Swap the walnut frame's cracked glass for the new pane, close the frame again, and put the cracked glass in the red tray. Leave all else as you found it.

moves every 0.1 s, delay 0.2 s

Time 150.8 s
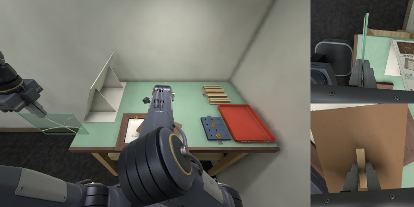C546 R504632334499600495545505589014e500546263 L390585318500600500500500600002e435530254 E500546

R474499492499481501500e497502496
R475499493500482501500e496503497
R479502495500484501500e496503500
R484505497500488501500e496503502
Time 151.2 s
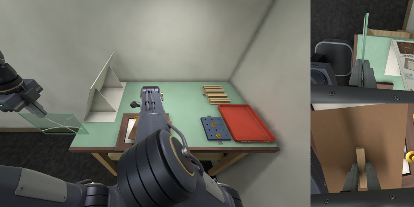C546 R493632331500600494519506598014e499546261 L390585318500600500500500600002e435530254 E500546

R492504498499493501500
R498501499
hold
hold
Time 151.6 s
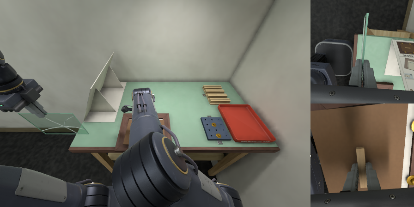C546 R486633330500600493501507600014e498547262 L391585318500600500500500600002e436530254 E500546

R500502502501500500500
R499504505501499500500
R498506507
R498506506
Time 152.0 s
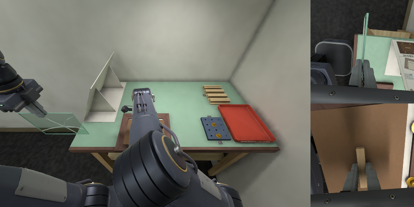C546 R485634331500600493501507600014e498547262 L391585318500600500500500600002e435530254 E500546

R499506503
R500506501
R501505500
R501503500
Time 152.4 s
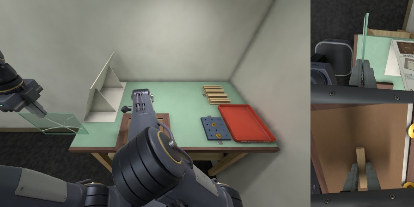C546 R485637333500600493500507600014e497549265 L391585318500600500500500600002e436530254 E500546

R501501500
R501500501
R501499502
R501499503500500500500
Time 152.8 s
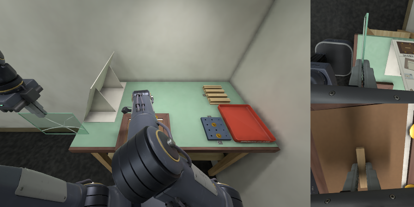C546 R485639333500600493500507600014e496550266 L391585318500600500500500600002e436530254 E500546

R501499504
R501499504
R501499503
R501499502
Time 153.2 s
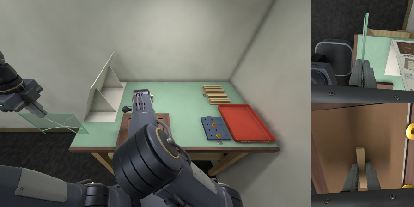C546 R485639335500600493500507600014e496550267 L391585318500600500500500600002e436530254 E500546

R501499501
R501500500501500500500
R501500499502500500500
R501500499502500500500
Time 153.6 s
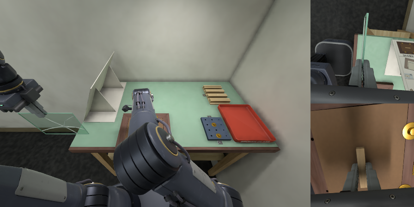C546 R485639336500600494500506600014e496550268 L391585318500600500500500600002e436530254 E500546

R501500499502500500500
R501501499503500500500
R501501499503500500500
R501501499503500500500
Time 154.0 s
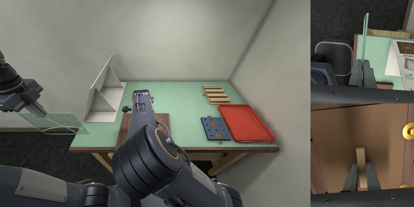C546 R485639336500600497500503600014e496550267 L391585318500600500500500600002e435530254 E500546

hold
hold
R501500499501500500512
hold
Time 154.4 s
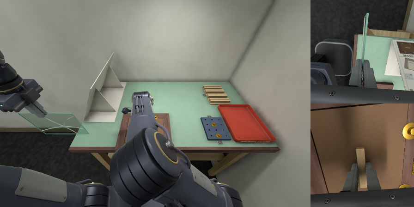C546 R485640336500600500500500600014e495550265 L391585318500600500500500600002e435530254 E500546

hold
hold
R501499499
hold
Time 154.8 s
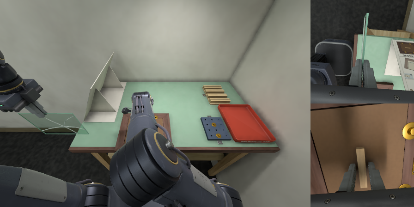C546 R485640336500600501500499600026e495550265 L391585318500600500500500600002e435530254 E500546

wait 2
R503489499e500499497
R508480500
R519478501
R532485501
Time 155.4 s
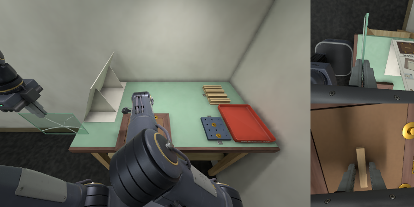C546 R485639336500600501500499600026e495550264 L391585318500600500500500600002e436530254 E500546

R544491503e518488504
R552495504e519489507
R555497504e521489510
R556497503e522488511
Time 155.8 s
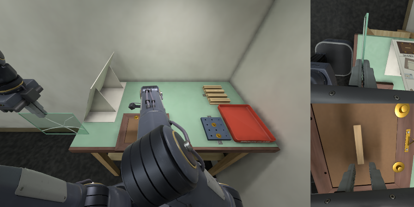C546 R496632337500600501500499600026e502545264 L391585318500600500500500600002e435530254 E500546

R556497503e523490512
R556498504e524491513
R557498504e525492515
R556497504e524493515
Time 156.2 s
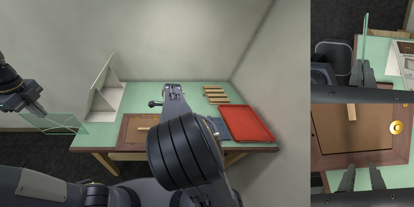C546 R519631339500600501500499600026e511540268 L390585318500600500500500600002e435530254 E500546

R556497504e525495515
R557497504e526496516
R555497504500499500500e526497517
R555498504e526498518
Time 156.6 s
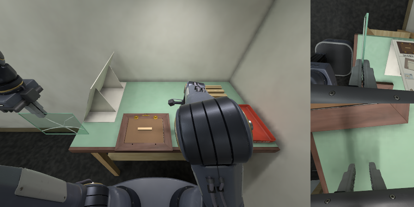C546 R542630341500600501500499600026e522537274 L390585318500600500500500600002e435530254 E500546

R555498503e526500518
R555498503e526502517
R549501502
R544503502
